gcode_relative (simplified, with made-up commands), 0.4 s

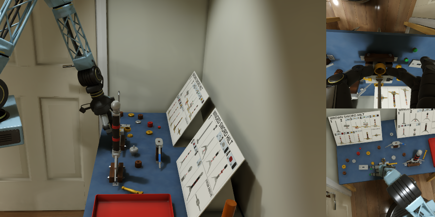R 568 46 85, 32 -8 -94, 37 93 4, 29, tips 0 -29 157, 30 110 168, 0 24 160, -30 110 168. Camera 113 -1361 791, 42 82 -37, 90 -44 4

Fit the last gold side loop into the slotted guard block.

G91 G1 X0.0 Y0.0 Z0.0 A0.0 B0.0 C0.0 S42.0
M100 (thumb) 0.0 -8.3 0.9
M100 (index) 0.0 5.0 -3.4
M100 (middle) 0.0 7.9 0.2
M100 (ring) 0.0 4.1 -3.1
